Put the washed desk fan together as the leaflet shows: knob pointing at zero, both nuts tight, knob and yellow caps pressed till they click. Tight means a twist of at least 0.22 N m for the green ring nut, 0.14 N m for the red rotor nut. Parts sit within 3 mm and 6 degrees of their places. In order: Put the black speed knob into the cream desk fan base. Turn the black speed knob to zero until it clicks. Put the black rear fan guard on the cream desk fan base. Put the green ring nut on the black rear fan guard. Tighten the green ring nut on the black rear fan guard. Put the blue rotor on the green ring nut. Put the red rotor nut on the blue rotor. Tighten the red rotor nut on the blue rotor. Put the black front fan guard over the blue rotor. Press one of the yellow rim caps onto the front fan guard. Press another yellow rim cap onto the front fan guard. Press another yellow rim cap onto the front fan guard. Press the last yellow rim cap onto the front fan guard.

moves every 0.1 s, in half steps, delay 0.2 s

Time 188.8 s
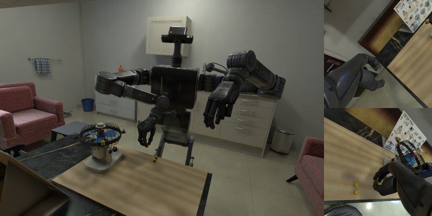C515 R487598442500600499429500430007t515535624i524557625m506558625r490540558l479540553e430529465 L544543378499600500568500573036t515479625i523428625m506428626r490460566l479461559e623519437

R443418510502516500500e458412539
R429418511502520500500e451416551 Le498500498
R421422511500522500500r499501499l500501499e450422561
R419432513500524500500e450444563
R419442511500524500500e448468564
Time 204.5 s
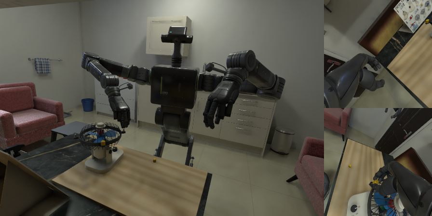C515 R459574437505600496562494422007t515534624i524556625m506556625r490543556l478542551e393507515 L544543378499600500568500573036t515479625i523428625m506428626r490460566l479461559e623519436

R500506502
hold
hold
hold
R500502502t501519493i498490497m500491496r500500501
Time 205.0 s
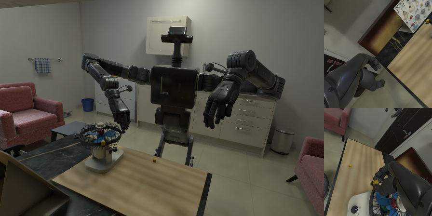C515 R458577437505600495562493422007t514534624i524556625m506556625r490543556l478542551e392508515 L544543378499600500568500573036t515479625i523428625m506428626r490460566l479461559e623519436

R500506502t503528488i497485494m500487493
R500512502t503529488m499486493
R500514502t502521492i497488496m499489495r500501499
R500514502t502519493i496490496
R500512502t503520492i495488495
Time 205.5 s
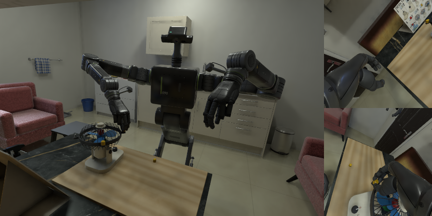C515 R458578437505600495562493422004t514536624i526555625m505556625r490543557l478542551e392508515 L544543378499600500568500573036t515479625i523428625m506428626r490460566l479461559e623519436

Rt504523491i495486494m500490495
R500512504t504526489i495483493m500489495
R500508504t504527488i495482492m500489494e498512500
R500502504e496514502
R500498504i496482492e498512500
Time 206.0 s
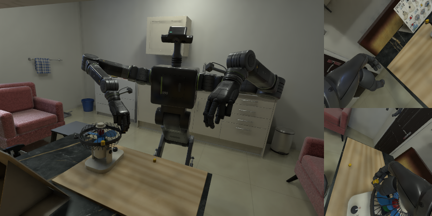C515 R458579437505600494562492422004t514537623i524556626m506554624r490543556l478542551e392509514 L544543378499600500568500573036t515479625i523428625m506428626r490460566l479461559e623519436

R500494504i497478490m499491495
hold
R502494504t504523490i495481492m499492496
Rt510520491i491484492
Rt510521490i492487494m500492496
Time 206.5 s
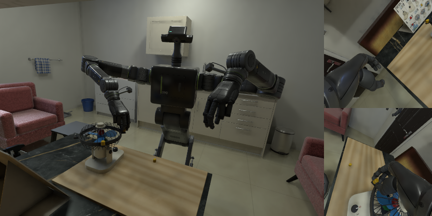C515 R458578437505600495562493422000t508543621i529553625m505550622r490543556l478542551e392511515 L544543378499600500568500573036t515479625i523428625m506428626r490460566l479461559e623519437

Rt508518492m500495497
Rt507517493i496484494
Rt503507498i498493498m500498499
R502498502500504500500t500499500i500501500m500501500
hold
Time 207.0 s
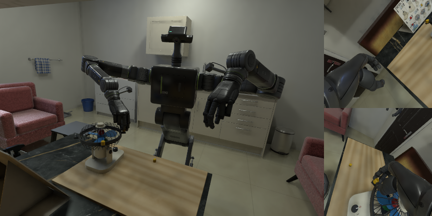C515 R458578437505600495562493422000t509542621i526558626m505550622r490543556l478542551e392511515 L544543378499600500568500573036t515479625i523428625m506428626r490460566l479461559e623519437

R502498502500504500500t501498500i499502500m500502500
R504494500504500506500t501498500i499502499m500503500
R506492498509496509500t501496500i499504499m500507501r500500501
R506490498509496507500t504493502i499505499m501513503r500500503l501498503
R504494500504498504500t506491502i499503499m501514503r500498505l501498505
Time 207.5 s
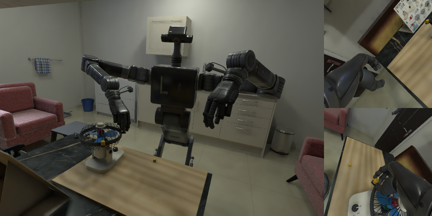C515 R458578437503600497561496421003t508539622i525562626m505551622r490543556l478542551e392510514 L544543378500600500568500573036t515479625i523428625m506428626r490460566l479461559e623519437

Rt507492502i499500499m501508502r500496505l500499504
Rt504496501i499499500m501502501r500498505l500499502
Rt501499501r500499505l500500502
Rt500501500i500499500
Rt500502500m500499500l500500504
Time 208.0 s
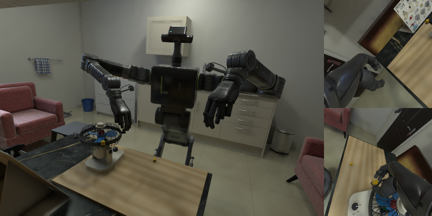C515 R459577437500600500562500422021t515529624i524565625m506565625r490540563l478539556e393508511 L544543378499600500568500573036t515479625i523428625m506428626r490460566l479461559e623519437

R500498502500502500500t500505500i500495500m500495500
hold
Rt500504500i500495500m500495500
Rt500504500i500495500m500495500
R498498502500498500500t500499500i500495500m500495500
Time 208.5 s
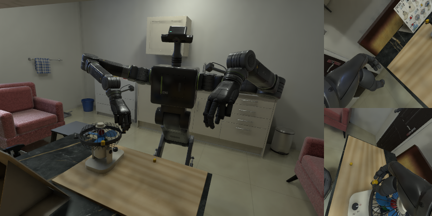C515 R459577437500600500562500421012t515533624i524560625m506560625r490540566l478539560e393508511 L544543378499600500568500573036t515479625i523428625m506428626r490460566l479461559e623519437

R498498502500496500500t500503499i500498499m500499499
R500500502t501516494i499494497m500495496r500500498l501500498
R500500502500502500500t503527489i497490495m499490494r500500497
R500504502t504531486i497486494m499487493l501500497
R500508502t504528487r500500497l501500497
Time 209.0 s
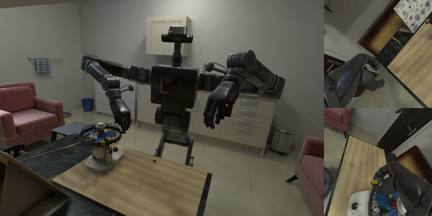C515 R459577437500600501563500422008t515535624i524558625m506557624r490540565l479539559e393508512 L544543378499600500568500573036t515479625i523428625m506428626r490460566l479461559e623519437

R500514502t504527488i497485494r500500497
R500518502r500500497l500500498
R500518502m500489495r500500497l500500498
hold
R500512502r500501497l500501498
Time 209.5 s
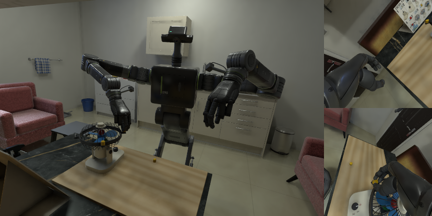C515 R459578437500600500562499421005t515536623i524558625m506556623r490540560l479539555e393509511 L544543379499600500568500573036t515479625i523428625m506428626r490460566l479461559e623519437

R500506504
R500500504
R500496504t503528487i497485494m499488494r499501499l500501498
R502494504
hold
Rt503527488r500501499l500501499
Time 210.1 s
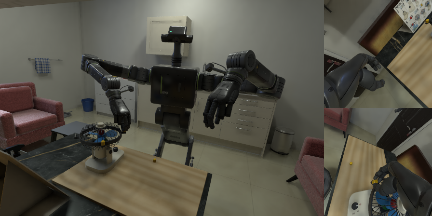C515 R459578437500600500562500421006t516537623i524558625m507556624r490541557l479541552e393509512 L544543378499600500568500573036t515479625i523428625m506428626r490460566l479461559e623519437

hold
hold
R502498502500498500500t502516494i498490496m499492495
R502498502500496500500t500503499i500498499m500498499
Rt500499500i500501500m500501500
R502498502500498500500t500499500i500502500m500502500
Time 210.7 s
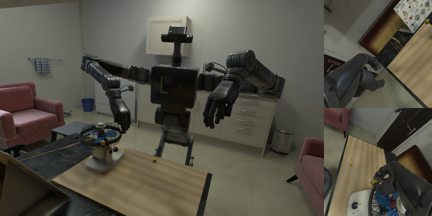C515 R459577437500600501562500422005t516537623i524559625m507556625r490542556l478542551e393509512 L544543378499600500568500573036t515479625i523428625m506428626r490460566l479461559e623519437

R502496502500498500500t500498500i499502500m500502500
R500488502t500498500i500503500m500503500
R500472502t500495500i500504500m500506500r500498502l501498502e501484508
R500460502i500503500r500498506l500499503
R500470504t500496501l501498506
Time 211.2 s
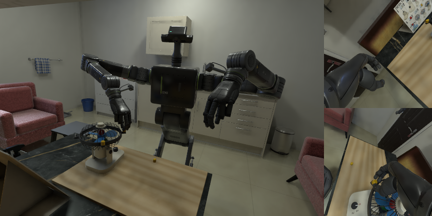C515 R459576437500600501564501423012t515534623i524562625m507560625r490542556l478542551e393509511 L544543378499600500568500573036t515479625i523428625m506428626r490460566l479461559e623519437

R500486502l500499504
Rr500500502
Rr500500502l500500502
Rr500500502
R506490502t500497500i500503500m500503500r500500502
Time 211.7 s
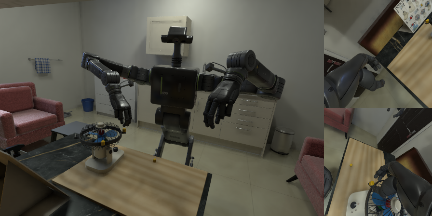C515 R459571437500600501564501423020t515529624i524564625m507565625r490540562l478540556e394506513 L544543378499600500568500573036t515479625i523428625m506428626r490460566l479461559e623519436

R514472503498504500500r500500502l500500502
R532468504498510500500r500500502
R552480503500518500500
R572496503500524500500l501499501
R584502502500528500500
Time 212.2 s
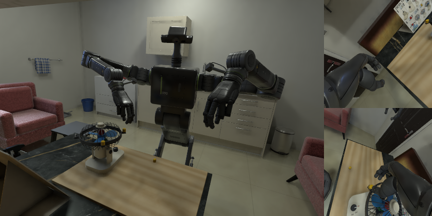C515 R463567437500600500560500420026t515526624i524567625m507567625r490540566l478540559e394504512 L544543378499600500568500573036t515479625i523428625m506428626r490460566l479461559e623519436

R592514504500528500500e553470420
R592532504500530500500e562490406
R590556504500530498500e567514397
R582574503498528498500
R564584504498522498500
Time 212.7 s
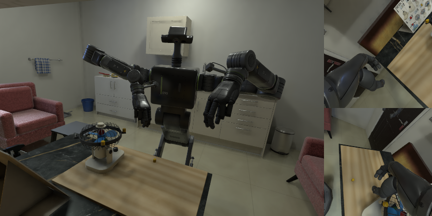C515 R485572437499600501539501408026t515526624i524567625m507567625r490540566l479539560e406497494 L544543378499600500568500573036t515479625i523428625m506428626r490460566l479461559e623519436

R544588503500516498500
R524590504500510500500e533570452
R508590503e520568469
R500584502e511564481
R498580502e507564488
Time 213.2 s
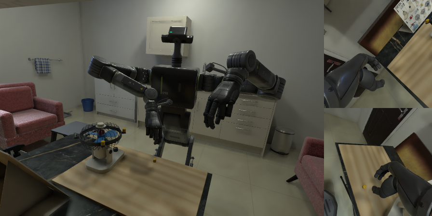C515 R498594437500600501525501403026t515526624i524567625m507567625r490540566l479539560e419511474 L544543378499600500568500573036t515479625i523428625m506428626r490460566l479461559e623519436

R498564502
R498542504
R498520502
hold
hold
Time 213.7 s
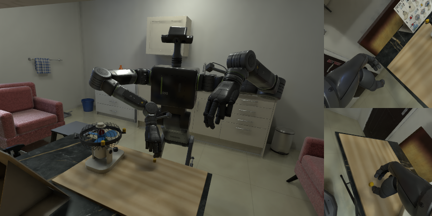C515 R498610437500600500525500403026t515526624i524567625m507567625r490540566l479539560e421525471 L544543378499600500568500573036t515479625i523428625m506428626r490460566l479461559e623519436

hold
R498498502
R498502502
R498518502
R498532502
R498534504
R498524504e502516500
